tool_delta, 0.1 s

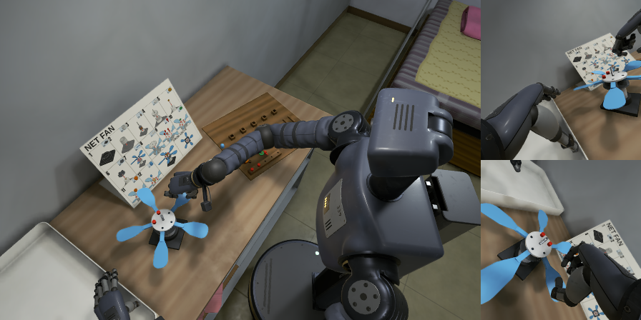R -157 922 476, -6 99 13, -100 -6 -2, 12, tips 18 27 107, 18 66 108, 7 43 74, -10 40 66, -21 39 59. L -293 937 182, -10 82 56, 60 50 -62, 96, tips 15 12 123, 21 -106 124, 4 -106 125, -13 -107 122, -28 -104 102. Base. Camera 1088, 4 82 57, 100 -5 0

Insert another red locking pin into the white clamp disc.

R477469512498502481501t500499500i500500500m500501499r500500500l499500499 L500500500500500500500 B500500500
